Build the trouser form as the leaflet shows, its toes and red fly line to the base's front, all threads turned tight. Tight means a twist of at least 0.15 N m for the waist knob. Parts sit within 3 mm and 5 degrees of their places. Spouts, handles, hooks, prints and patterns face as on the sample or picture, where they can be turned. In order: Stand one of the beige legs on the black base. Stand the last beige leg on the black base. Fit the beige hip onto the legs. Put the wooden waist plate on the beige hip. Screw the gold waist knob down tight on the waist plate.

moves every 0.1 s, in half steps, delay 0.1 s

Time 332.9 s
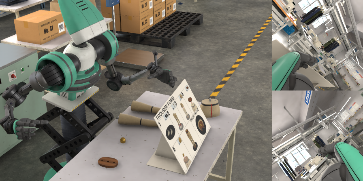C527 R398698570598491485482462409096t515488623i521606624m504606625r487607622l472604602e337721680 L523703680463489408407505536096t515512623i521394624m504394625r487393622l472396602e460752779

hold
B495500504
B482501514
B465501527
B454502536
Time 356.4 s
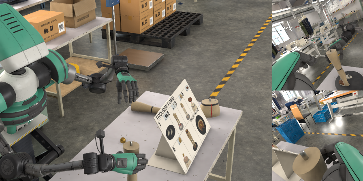C527 R489722546515552584598501482071t515503624i521590626m504590625r488589622l473589609e380720535 L479697612498585447463549579096t515512623i521394624m504394625r487393622l472396602e440723713

hold
hold
hold
hold
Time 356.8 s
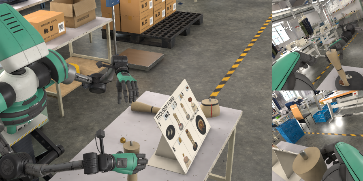C527 R489722546515552584598501482071t515504624i521590626m504590625r488589622l473589609e380720535 L479697612498585447463549579096t515512623i521394624m504394625r487393622l472396602e440723713

hold
R496488483t500498500i500502500m500502500r500502500l499504499
R492472463t500495500i500506500m500506500r500506500l499506498
R488454438t500495500r500506500l499507497
R486442424
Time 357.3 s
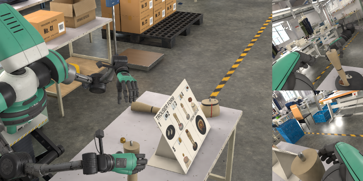C527 R488718542515552584598501482077t515501625i521593626m504593625r487593622l472593608e381717533 L479697612498585447463549579096t515512623i521394624m504394625r487393622l472396602e440723713

R487426428m500501500
R489412445
R495398469
R497390488
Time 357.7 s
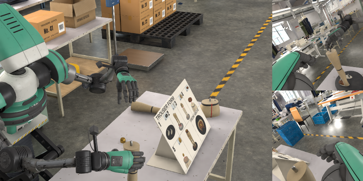C527 R485703528515552584598501482082t515498624i521595626m504595625r487596622l473593608e384704529 L479697612498585447463549579096t515512623i521394624m504394625r487393622l472396602e440723713

R500392500
R500400502
R500420502
R500442502
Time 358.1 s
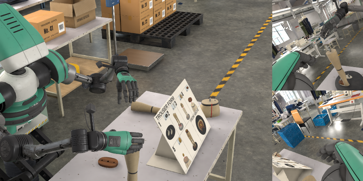C527 R485681528515552584598501482082t515498624i521595626m504595625r487596622l473593608e388691529 L479697612498585447463549579096t515512623i521394624m504394625r487393622l472396602e440722713

R498470500
hold
hold
R500500500
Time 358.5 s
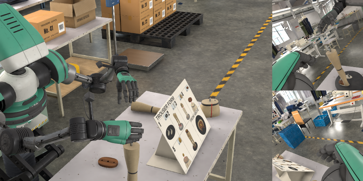C527 R485676528515552584598502482082t515498624i521595626m504595625r487596622l473593608e389689529 L479697612498585447463549579096t515512623i521394624m504394625r487393622l472396602e440723713

B500501501
B500502511
B501505527
B502507546
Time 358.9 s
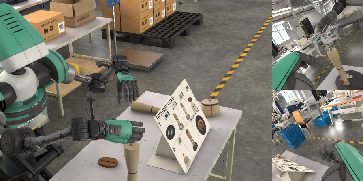C527 R489676532513552585599501485082t515498624i521595626m504595625r487596622l473593608e393689531 L480697617499585447461549578096t515512623i521394624m504394625r487393622l472396602e438722717

B502509558
B502510564
B502510561
B502508551
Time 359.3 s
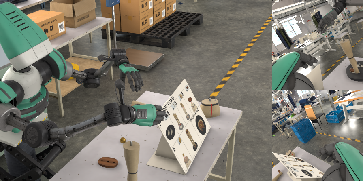C527 R508676562498552586600502502082t515498624i521595626m504595625r487596622l473593608e413689544 L485697644508585447448549570096t515512623i521394624m504394625r487393622l472396602e426722734

B501505534
B501502517
B500502514
B500504528
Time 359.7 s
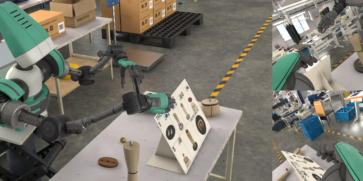C527 R514676574492552585600501509082t515498624i521595626m504595625r487596622l473593608e420689550 L485697654512585448443549566096t515512623i521394624m504394625r487393622l472396602e420723740

B500507547
B501510559
B500511563
B500510560
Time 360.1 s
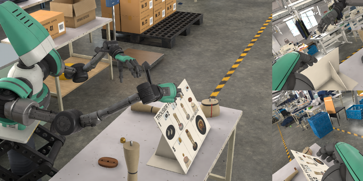C527 R523676604479552583597501524082t515498624i521595626m504595625r487596622l473593608e435689565 L483697678520585451434549557096t515512623i521394624m504394625r487393622l472396602e405722753

B500508549
B500505532
B500502515
L500500496 B501502515
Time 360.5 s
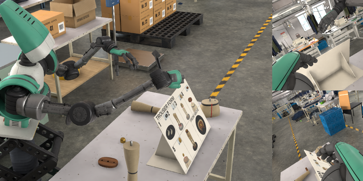C527 R526676624470552580594502534082t515498624i521595626m504595625r487596622l473593608e443689576 L479697694525585453428549550096t515512623i521394624m504394625r487393622l472396602e394723760

B503504530
B503507549
B504509560
B504510563
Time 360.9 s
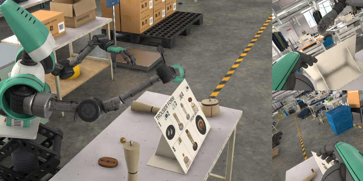C527 R530676647461552576589501545082t515498624i521595626m504595625r487596622l473593608e452689589 L474697710530585456423549541096t515512623i521394624m504394625r487393622l472396602e382723767

B504509559
B503507548
B502504530
B501501515
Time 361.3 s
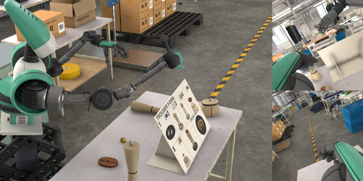C527 R529676675451552570582502557082t515498624i521595626m504595625r487596622l473593608e460689607 L465697730536585461418549530096t515512623i521394624m504394625r487393622l472396602e366723773

B503499516
B507499532
B512499550
B514499560
